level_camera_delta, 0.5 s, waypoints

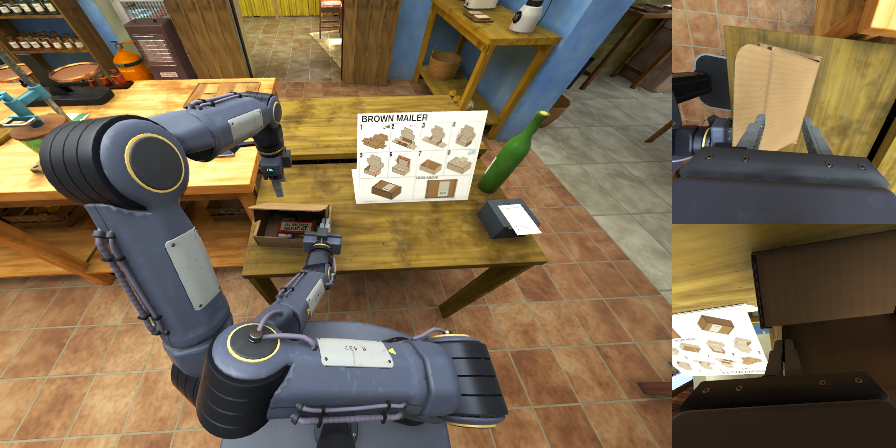R -34 605 436, 6 26 96, -100 -3 7, 2. L -165 476 480, -1 100 -1, -6 1 100, 53. Base. Head 2 54. Camera 705, 0 81 58, 100 0 0

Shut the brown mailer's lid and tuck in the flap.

R500501501500500500498 L518541483485512498550 B500500500 E501500
